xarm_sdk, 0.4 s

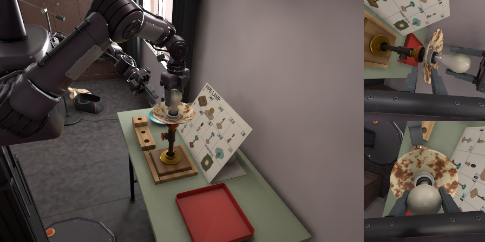R 529 28 342, 0 -1 -100, 89 46 0, 56. L 474 124 303, 43 -80 -42, 20 -37 91, 26. Base. Camera 225 -786 846, 32 76 -57, 94 -34 7
right.set_servo_cartesian([528.6, 28.5, 342.3, -180.0, 0.4, 117.5])
right.set_gripper_position(436)
left.set_servo_cartesian([474.3, 123.7, 302.8, 114.8, 0.0, 28.4])
left.set_gripper_position(198)
base.move(0.0, 0.0, 0.0)

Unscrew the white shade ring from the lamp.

right.set_servo_cartesian([529.3, 28.3, 366.6, -179.9, 0.4, 117.9])
right.set_gripper_position(391)
left.set_servo_cartesian([474.6, 123.1, 302.8, 114.8, 0.0, 28.5])
left.set_gripper_position(491)
